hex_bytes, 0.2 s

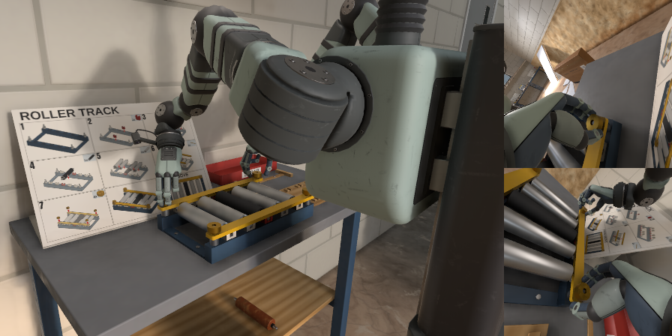R 24 302 938, 1 100 -1, -98 0 -22, 36, tips 13 15 104, 20 64 105, 5 64 105, -9 34 55. L -190 302 729, 0 100 -1, -17 2 99, 19, tips 12 -24 104, 20 -56 106, 5 -54 105, -8 -34 49. Base. Camera 375, 1 29 96, 100 -2 0

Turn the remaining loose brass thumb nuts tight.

8008008008008008008BA8008008008008008008008008008008008008047FA7FE80F7F9807C5D7FF88081A8037B380E8007BC80E800800816800800800
